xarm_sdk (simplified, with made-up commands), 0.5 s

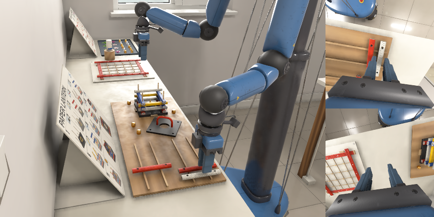R 451 -342 169, 1 0 -100, 0 100 0, 45. L 406 397 58, 0 0 -100, -1 100 0, 22. Base. Camera 721 1027 611, -24 -85 -47, -97 25 3
right.set_servo_cartesian([451.2, -342.4, 168.9, 179.8, 0.3, -179.8])
right.set_gripper_position(407)
left.set_servo_cartesian([405.8, 397.1, 57.8, -179.8, 0.1, -179.6])
left.set_gripper_position(199)
base.move(0.0, 0.0, 0.0)

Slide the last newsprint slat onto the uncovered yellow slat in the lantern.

right.set_servo_cartesian([451.2, -342.6, 168.9, 179.8, 0.3, -179.8])
left.set_servo_cartesian([406.7, 398.4, 53.2, -180.0, 0.3, -179.5])
base.move(0.1, -0.1, 0.0)
